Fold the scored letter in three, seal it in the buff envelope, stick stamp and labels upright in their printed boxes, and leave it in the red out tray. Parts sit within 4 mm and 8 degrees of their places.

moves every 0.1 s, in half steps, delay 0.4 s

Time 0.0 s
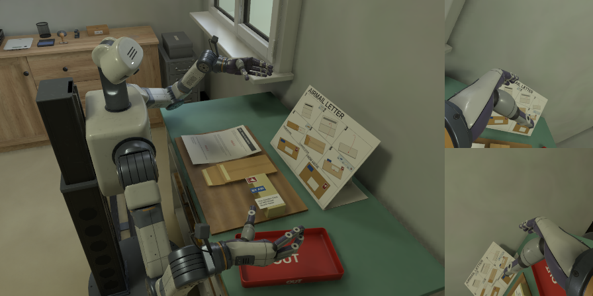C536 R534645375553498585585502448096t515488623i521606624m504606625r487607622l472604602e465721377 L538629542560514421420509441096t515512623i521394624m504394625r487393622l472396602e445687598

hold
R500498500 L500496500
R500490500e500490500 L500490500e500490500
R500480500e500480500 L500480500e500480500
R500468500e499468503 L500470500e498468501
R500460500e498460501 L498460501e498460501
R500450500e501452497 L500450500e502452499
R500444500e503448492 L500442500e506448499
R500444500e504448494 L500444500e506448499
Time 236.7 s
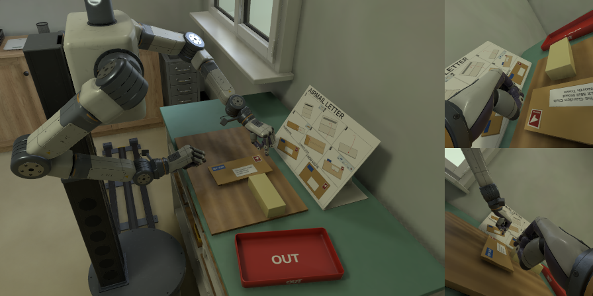C536 R488687480576558531554418522000t521544580i517548625m506543574r490540566l478538560e374642427 L548696505531591472432542560000t523454583i517451625m506456575r490461570l477461561e470622588

Rt495448525i505536497m500558537l501501499
Rt497462507i503521496m501544517
Rt499479498i504513496m501528502
Rm501512499
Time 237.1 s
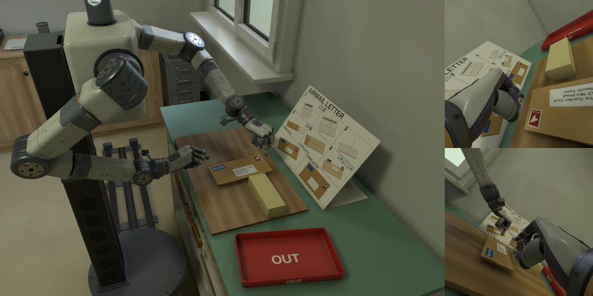C536 R488687480576558531554418522009t519537608i517573629m505548599r490540566l478538560e374642427 L548696505531591472432542560000t522456581i517452624m506456575r490460566l478461559e470622588

hold
hold
hold
hold
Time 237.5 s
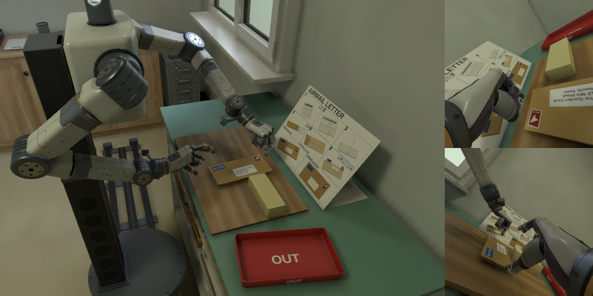C536 R488687480576558531554418522095t515490623i522599626m506601626r490540566l479539559e374642427 L548696505531591472432542560000t522456580i517452625m506456575r490459566l478461559e470622587

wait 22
R500504500502500499500t500516502i500492500m500489500 L500526500
R503506501501500497500t500517502i500491500m500488500e508508492 L500548500499500498500
R504508500501500497500t500515501m500488500e510510489 L498552501
R504508500501500497500t500509499i500492499m500488500e510510489 L500534500
R503510501t500510499i500490499m500488500e509510492 L500518500
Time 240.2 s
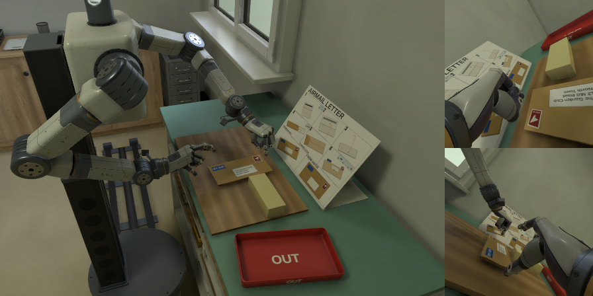C536 R488687480576558531554418522096t515488623i523601626m506606625r490540566l479539559e374642427 L548696505531591472432542560000t522456580i517452625m506456575r490459566l478461559e470622587

R503510501501500497500t500512500i500489500m500488500e509512492 L500510500
R503508501t500506500i500489500m500489500e509510490 L502506499
R503508501501500497500t500504500i500495500m500495500e510510489 L502506499i500501500
R503508501t500502500i500495500m500495500e510510489 L502506499
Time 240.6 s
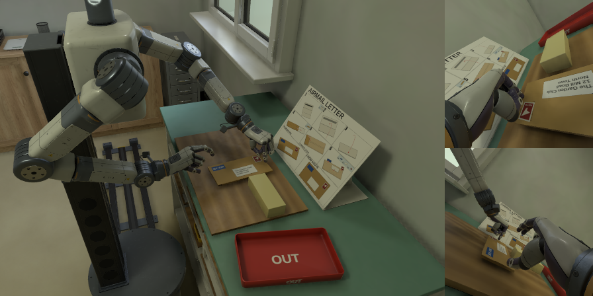C536 R488689480577556531552417521067t515507624i523589626m506589625r490540566l479539559e376644425 L548705505532591472432543560000t522456580i517452625m506456575r490459566l478461559e467631585

R503510501501500497500t500501500i500499500m500499500e511510491 L500506500
R503510501t500510499i500494500m500494499r500501498l500500499e511510491 L500504500
R503510501501500497500t500503500i500498500m500498500r500500499l501500500e511510491
R503508501t501511498i500494499m500494499r500501498l500500498e510510489 Li500499500
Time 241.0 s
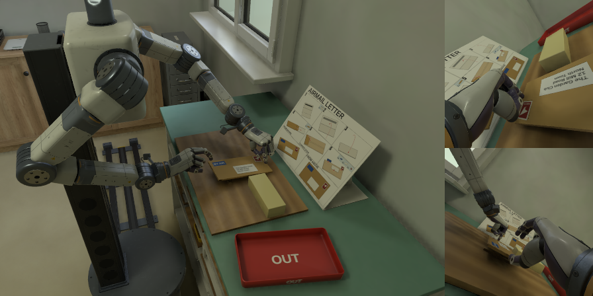C536 R489690481577555532551416520047t515516624i523578625m506578625r490540566l479539559e378646423 L548706505532590472432543560000t522456580i517452625m506456575r490459566l478461559e466633584

R504508500501500497500t500496500i500502500m500502500r500500501l500500501e511510491
R505508502e513510490
R503508503501500497500e513510490 Li500498501
R503508501e512510488
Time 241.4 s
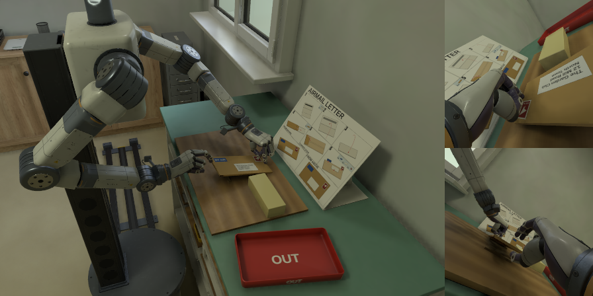C536 R489692481578553532549415520036t515522624i523573625m506573625r490540565l479539559e380649421 L548706505532590472432543560000t522456580i517453624m506456575r490459566l478461559e466634584

R503510501501500497500e512510488 Li499497501
R503508501501500497500e513510490
R503510501e513510490
R503510501499500498500e512510488
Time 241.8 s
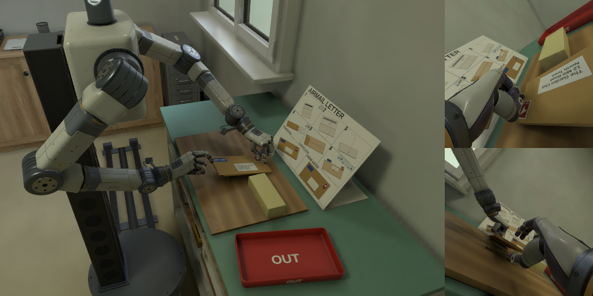C536 R490694481579552532548414519042t515518624i523575625m506576625r490540566l478539560e383650419 L548706505532590472432543560000t522456580i518452624m506456575r490459566l478461559e466634584

R503508501501500497500e513510490
R503504501 Li500501500
hold
hold
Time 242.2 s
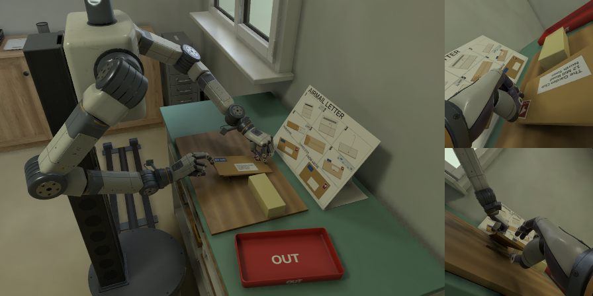C536 R491696481580551533547414519042t515518624i523575625m506576625r490540566l478539560e385652417 L548706505532590472432543560000t522456580i517451625m506456575r490459566l478461559e466634584

hold
R510502502t500503500i500497500m500497500
R520502506t500505500i500495500m500496500 Li500501500
R528502510
R529502511t500504500i500495500m500496500
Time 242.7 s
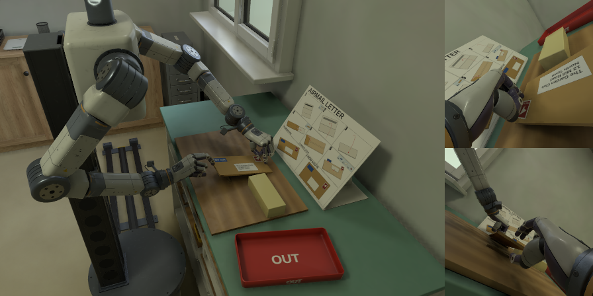C536 R491696481580550533546413518042t515518624i523575625m506576625r490540566l478539560e387653416 L548706505532590472432543560000t522456580i517451625m506456575r490459566l478461559e466634584

R526504510498500501500m500496500
R526502510i500499500m500499500
R526504510t501511498i500494499m500495499r500500498l501500498
R524502509t500501500i500498500m500499500r500500499l501500500
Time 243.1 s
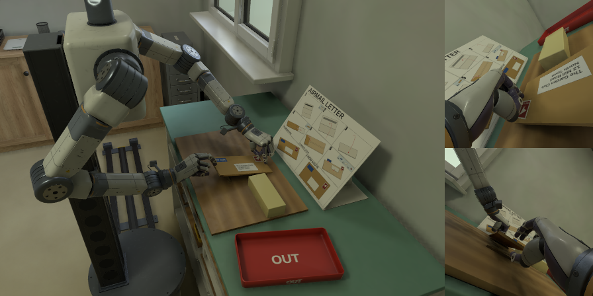C536 R494697483580550533546413518035t515522624i523571625m506572625r490540566l478539560e388655417 L548706505532590472432543560000t522456580i517452625m506456575r490459566l478461559e466634584

R516502506t500509498i500495499m500495499r500500498l501500498
Rt499496501i500503500m500502501r500500501l500500501
hold
Ri500504501
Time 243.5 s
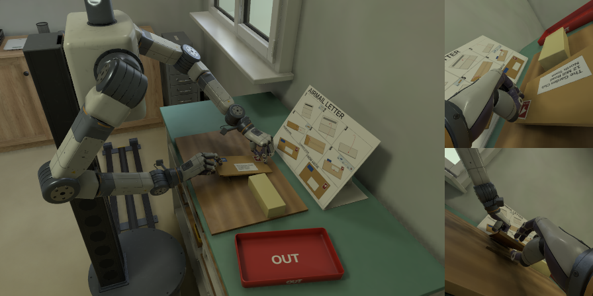C536 R500697485580550533546413519028t516526624i523568625m506569625r490540566l478539559e392658420 L548706505532590472432543560000t522456580i517452624m506456575r490459566l478461559e466634584

hold
Rt500504500i500496500m500495500
R500500500501498497500i500495500
R500500500502498495500i500495500m500495500
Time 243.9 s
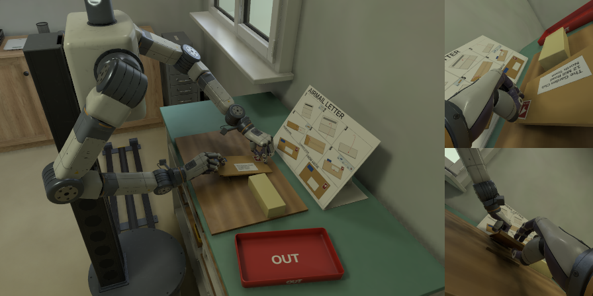C536 R502698485580550533546413519026t515527624i523567625m506568625r490540566l479539559e393660420 L548706505532590472432543560000t522456580i517452624m506456575r490459566l478461559e466634584

R500500500502500495500t500503500i500495500m500495500
R500498500502500495500t500503500i500495500m500495500
Ri500495500m500495500
R498500501502500495500t500503500i500495500m500495500
